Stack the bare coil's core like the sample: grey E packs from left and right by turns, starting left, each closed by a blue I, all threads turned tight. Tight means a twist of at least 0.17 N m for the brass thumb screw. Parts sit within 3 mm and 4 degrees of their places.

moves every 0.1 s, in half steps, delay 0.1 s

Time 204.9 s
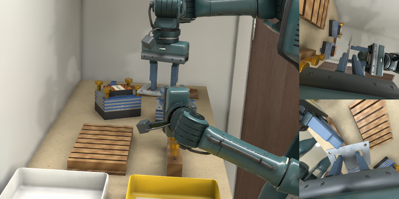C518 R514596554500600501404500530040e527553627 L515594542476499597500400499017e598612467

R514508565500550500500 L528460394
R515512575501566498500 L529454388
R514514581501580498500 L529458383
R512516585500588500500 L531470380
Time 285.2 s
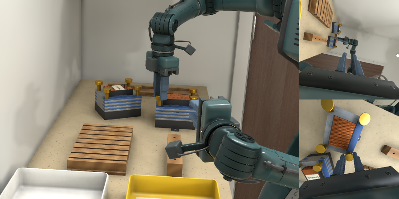C518 R513615598500600500542500409024e549551663 L529582487476499597500400499017e614600443

R500500500500620500500
R500500500500620500500
R499500502500622500500
R499500502500622500500
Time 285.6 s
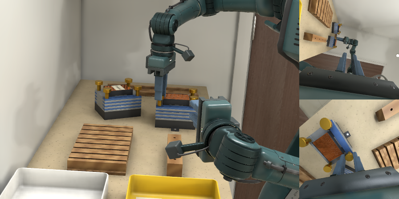C518 R513615598500600500456500410024e549552663 L529583487476499597500400499017e614600443

R499500502500622500500e500500500
R499500502500620500500
R499500502500622500500
R501500503500620500500
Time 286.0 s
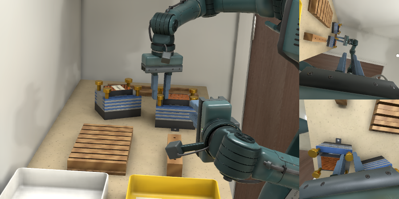C518 R513615598500600500402500478024e549552663 L529583487476499597500400499017e614601443

R501500503501620498500
R501500503501620498500e500500500
R501500503501622498500
R501500503500620500500
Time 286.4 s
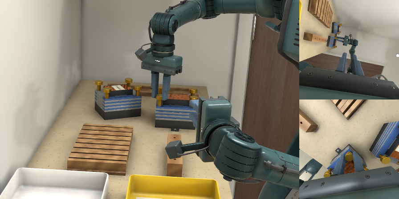C518 R513615598500600500422500562024e549554663 L529582487476499597500400499017e614600443

R502500501500620500500
R502500501501622498500
R502500501499620497500e500500500
R502500501500620500500
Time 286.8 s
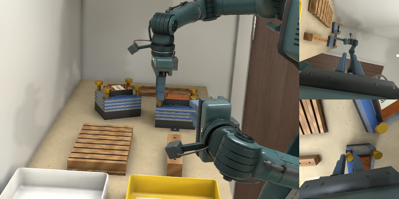C518 R513615598500600500499500600024e550555663 L529583487476499597500400499017e614600443

R502500501500620500500
R502500501500620500500
R502500501500620500500
R502500501500622500500e502502501
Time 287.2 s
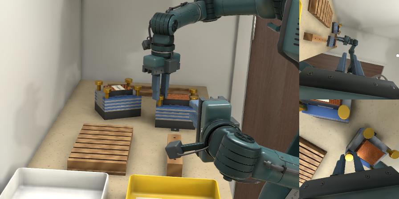C518 R513615598500600500577500564024e550556663 L529583487476499597500400499017e614600443

R502500501500620500500
R502500501500614500500
R500500500500572500500
R500500500500526500500
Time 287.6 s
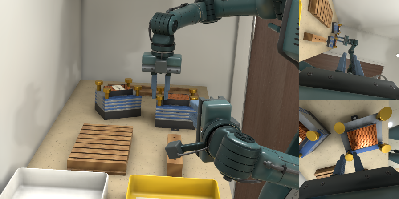C518 R513615598500600500599500486024e550558663 L529583487476499597500400499017e614600443

hold
hold
R500500500500450500510
R500500500500400500507
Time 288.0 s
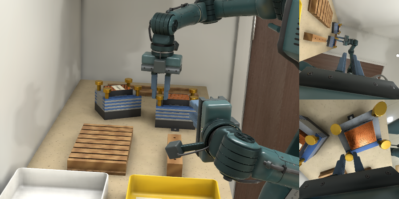C518 R513615598500600500599500485024e550558663 L529583487476499597500400499017e614600443

R500500500500380500500e497488501
R500500500500380500500
R500498500500378500500
R500500500500380500500
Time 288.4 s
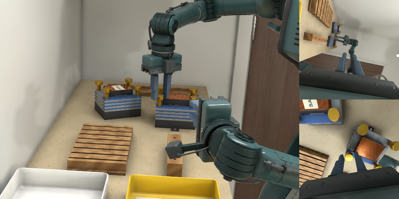C518 R513615598500600500575500566031e550556663 L529582487476499597500400499017e614600443

R500500500500378500500
R500500500500380500500e499492502
R500500500500380500500
R501500498500380500500
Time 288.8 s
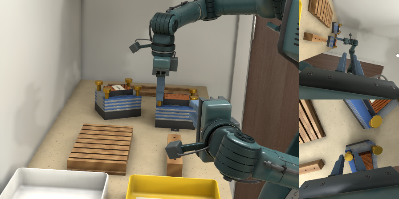C518 R513615598500600500496500600031e550555664 L529583487476499597500400499017e614600443

R500500500500380500500
R500500500500380500500e497490498
R500500500500380500500
R500500500500378500500
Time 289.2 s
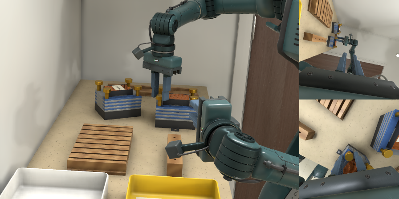C518 R513615598500600500420500560031e550554664 L529582487476499597500400499017e614600443

R500500500500378500500
R500500500500380500500
R500500500500380500500e497490498
R500500500500378500500
